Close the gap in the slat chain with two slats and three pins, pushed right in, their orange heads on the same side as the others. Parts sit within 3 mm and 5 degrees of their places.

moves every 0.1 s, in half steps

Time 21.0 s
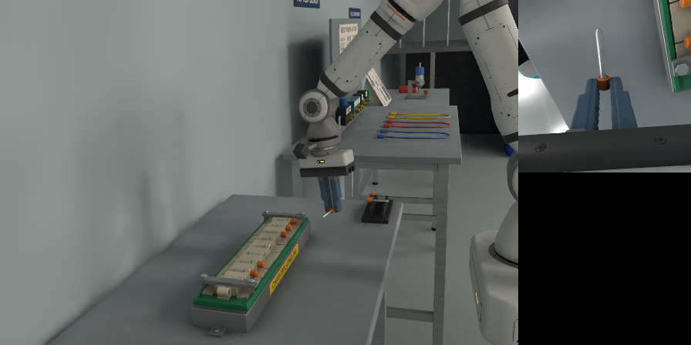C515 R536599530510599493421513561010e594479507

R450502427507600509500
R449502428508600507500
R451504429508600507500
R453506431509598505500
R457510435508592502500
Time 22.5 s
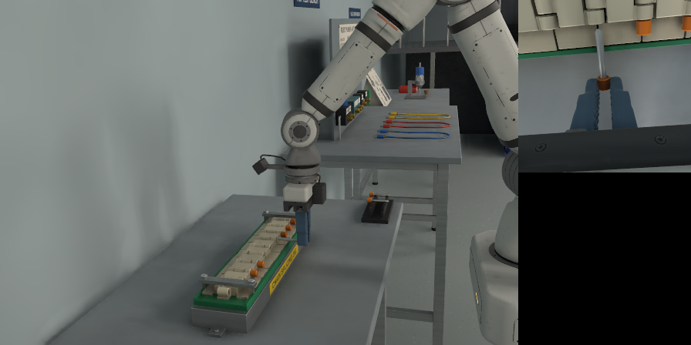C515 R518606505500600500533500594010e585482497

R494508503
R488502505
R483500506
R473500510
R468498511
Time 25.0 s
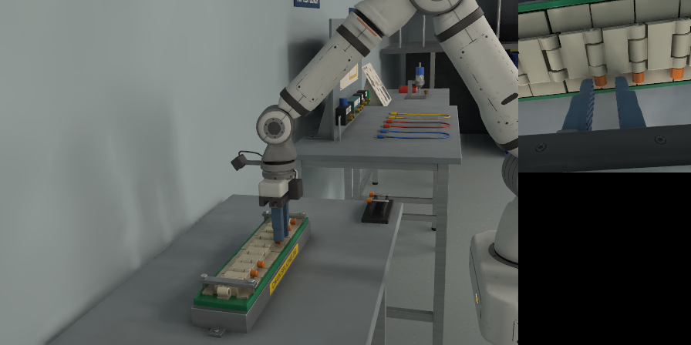C515 R508603510500600500537500593020e579485500

R547464558500570500500
R560478575500588500500
R566488581500596500500
R565496582500600500500
R564498584500602500500
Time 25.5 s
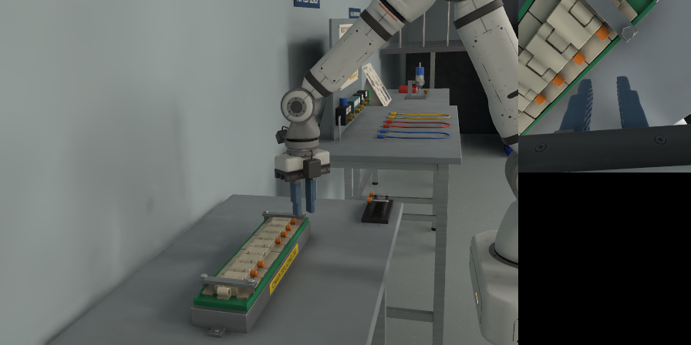C515 R522598528500600500591500542023e591480505

R564500584500600500500
R567500583501600498500
R567500583501600498500
R567500583503600499500
R566500585502600501500
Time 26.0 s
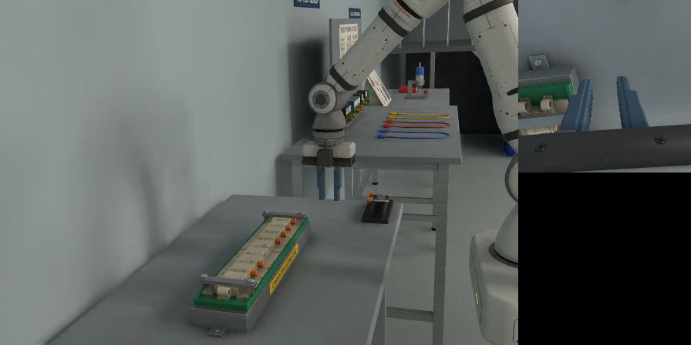C515 R539598549500600500590500456023e599478511

R566500585500600500500
R564500584500600500500
R565500582501600498500
R565506582501600498500
R565514582501598498500
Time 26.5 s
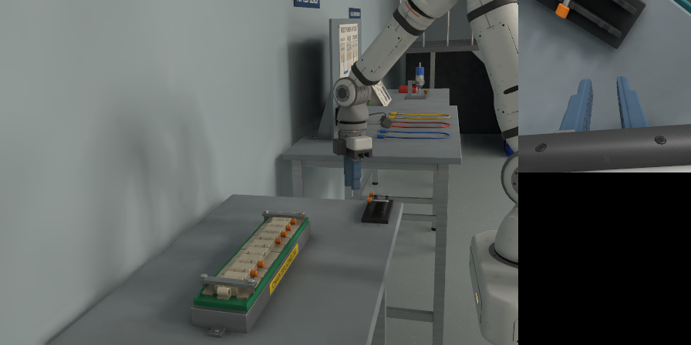C515 R556598571500600500522500402023e604479519

R558526576500588500500
R547536562500572500500
R529542538501546498500
R512542519503522499500
R502526504
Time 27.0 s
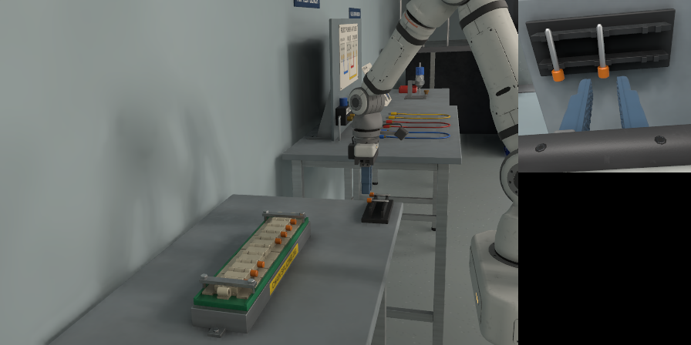C515 R566607584500600500468500405023e603482529

hold
hold
hold
R499516502500500500496
R499530502
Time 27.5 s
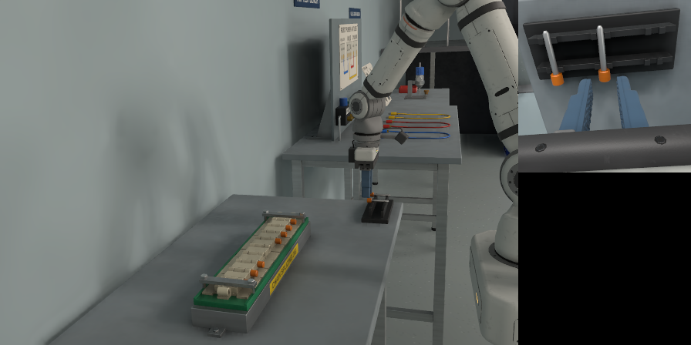C515 R566609584500600500468500405023e603483530

R498526499
R498512499
R501502498500500500480
hold
hold
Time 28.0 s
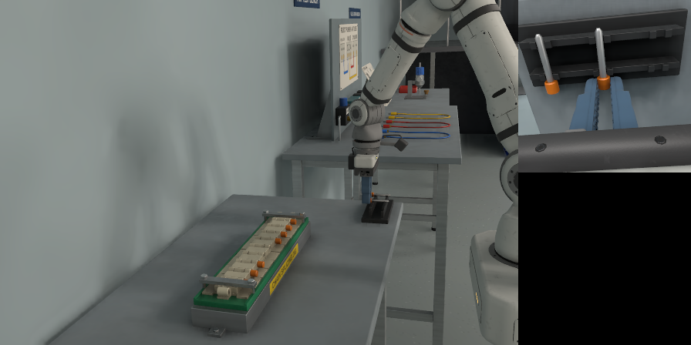C515 R566613584500600500468500405011e601484532

R500494500500498500500
R498474496500496500500
R493452489500488500500
R480442463500464500500
R465444438500438500500
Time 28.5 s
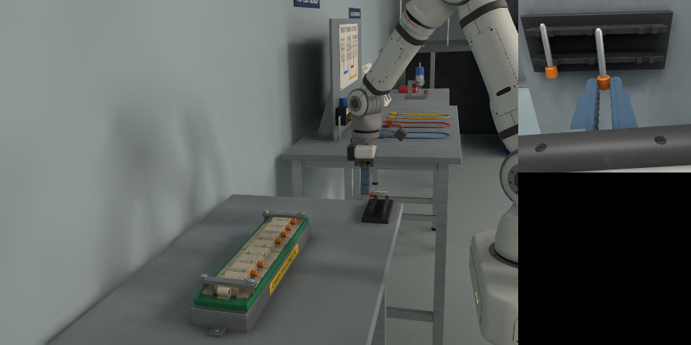C515 R564605581500600500479500402010e604481526

R454460417500416500500
R448478407500406500500
R443492404500400500500
R442498401498400499500
R444500402498400499500
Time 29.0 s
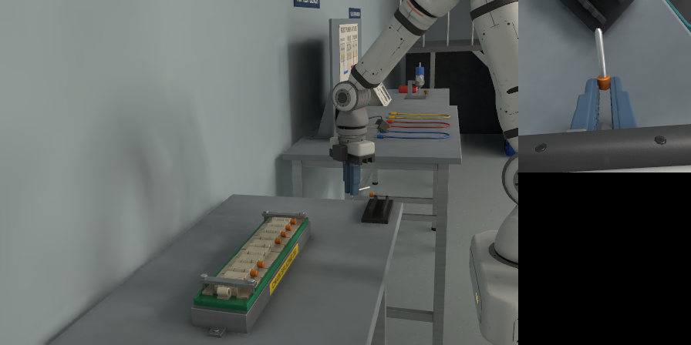C515 R551599558500600501557501418010e604477513

R444500402498400499500
R444500402500398500500
R442500401499398502500
R444502402497398501500
R444500402498400499500
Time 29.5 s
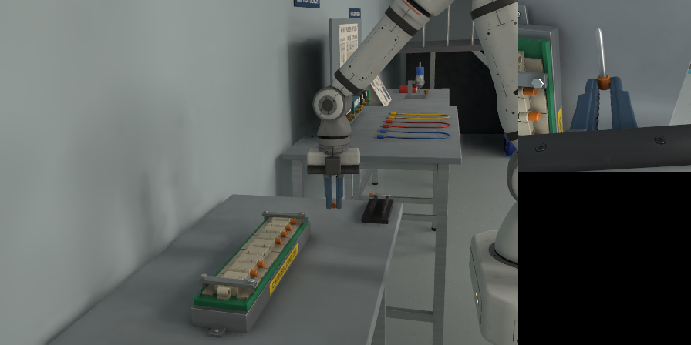C515 R537599533500600501600500493010e600477505

R442500401498400499500
R442502401500400500500
R442504401500398500500
R443506404498400499500
R449512412497410501500
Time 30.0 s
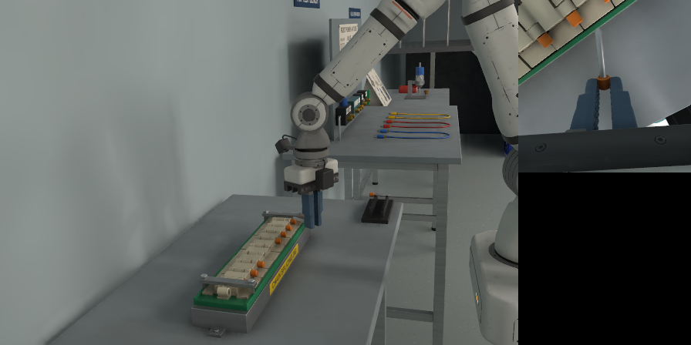C515 R522599508500600501569499573010e592479498

R457518426497424501500
R470524448499446502500
R481524468500468500500
R492518486
hold
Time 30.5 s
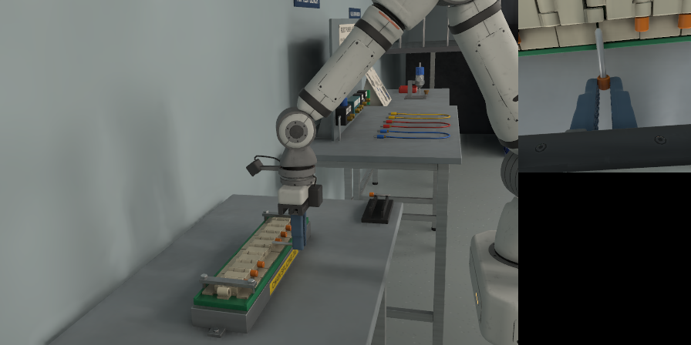C515 R515604496500600500533500595010e584482494

hold
hold
R500506500
R498514499
R496514500
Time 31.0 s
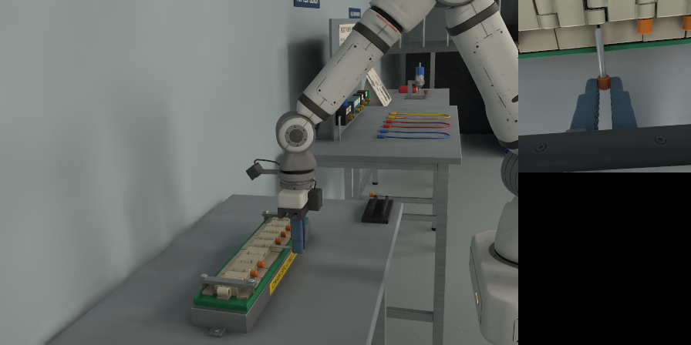C515 R515606496500600500533500594010e583483494

R493508500
R488502505
R484500507
R473500510
R465498512
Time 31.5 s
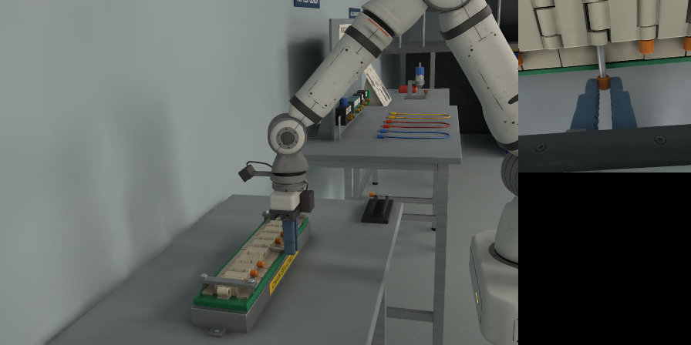C515 R511607497500600500533500594010e580485494

R464498514
R468500511
R476500509
R483500506
hold
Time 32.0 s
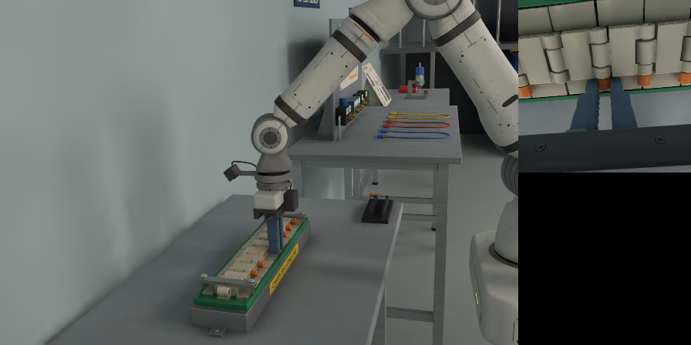C515 R504607500500600500533500594010e575488495

hold
hold
R498500499500500500510
hold
hold
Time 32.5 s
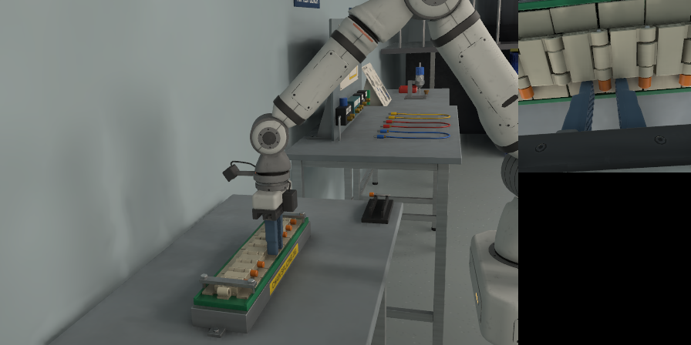C515 R504607499500600500533500594020e575488495

hold
R502486504500504500500
R507464509500508500500
R521452528500526500503
R543458558500554500500
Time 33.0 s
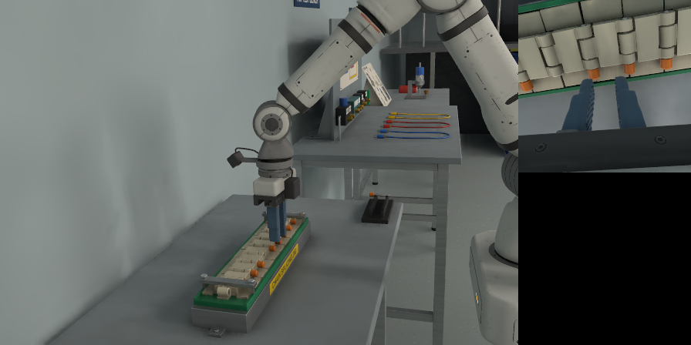C515 R506600503500600500545500589020e579485496

R561474587500580500500
R570486601500594500500
R573494608500600500500
R575498609500602500500
R577500610500602500500
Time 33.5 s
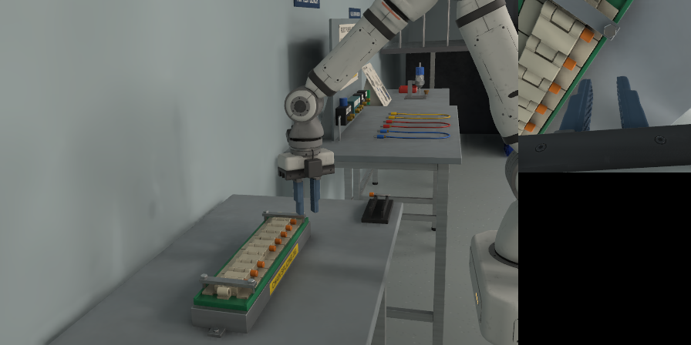C515 R524597529500600500597501526023e591480505

R577500610500604500500
R576500612501604498500
R576500612501602498500
R576500612501602498500
R577500610501602498500
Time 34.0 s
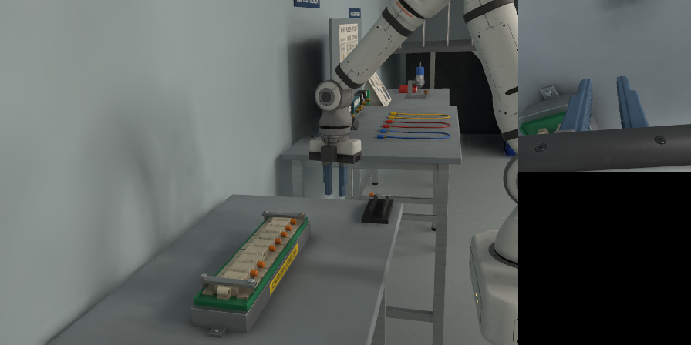C515 R544597557500600499579500439023e600478513

R576500612503604499500
R574500611503604499500
R574504611500602500500
R573508608500600500500
R569520600501590498500
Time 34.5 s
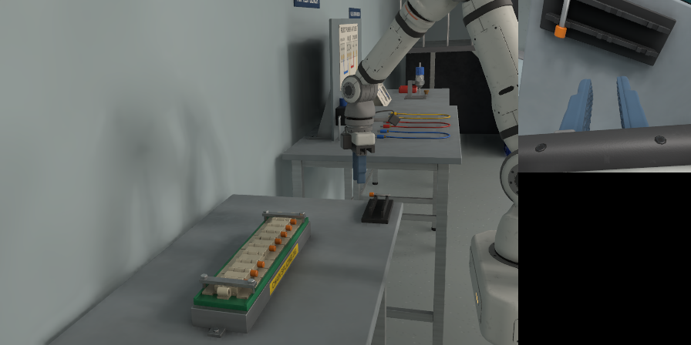C515 R562598585499600499501499400023e604480525

R557532584501576498500
R540542558501554498500
R520544533503530499500
R508536514503512499500
hold
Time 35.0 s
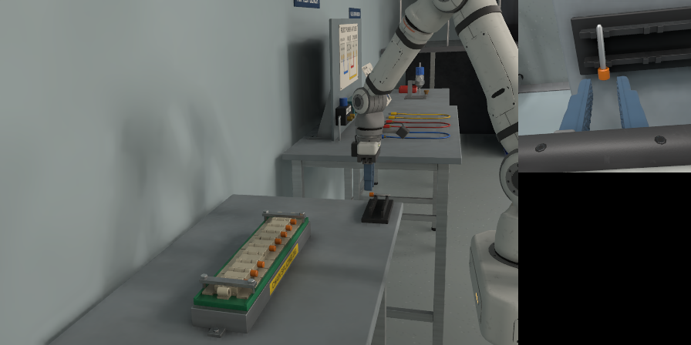C515 R570608596500600500468500405023e604485536

hold
hold
hold
R500518500500500500496
R500532500
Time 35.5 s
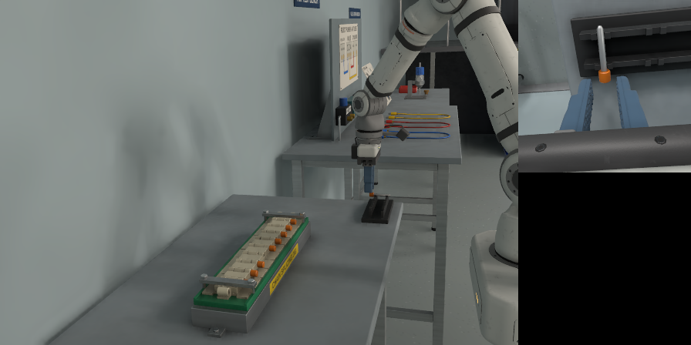C515 R570610595500600500468500405019e603486537

R498528499
R498510499500500500480
hold
hold
hold
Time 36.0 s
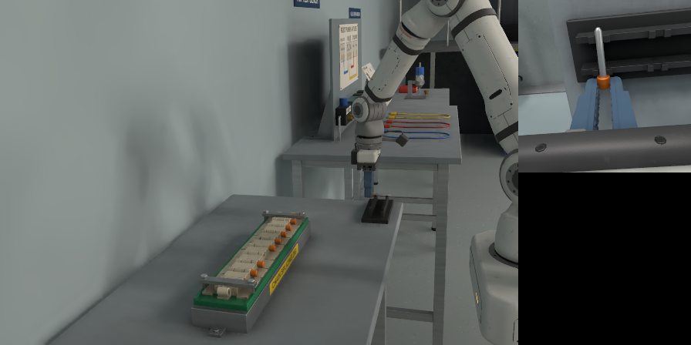C515 R569612595500600500468500405010e602487539

R500496500500498500500
R499474497500496500500
R494448487500488500500
R478438455500466500500
R459444423500438500500
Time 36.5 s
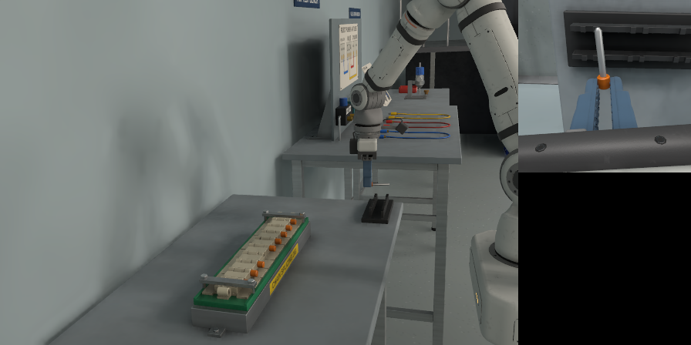C515 R567603590500600501484500401010e604483532

R444462398500416500500
R438480385498406499500
R437494377498400499500
R436500376498398499500
R436500376498398499500
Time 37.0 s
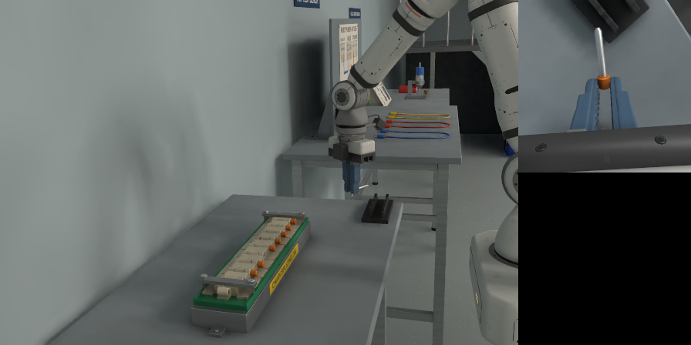C515 R551599560501600501564500423010e603478516

R436500376497400501500
R435500378497400501500
R436502376499398502500
R433502377499398502500
R433500377498398499500
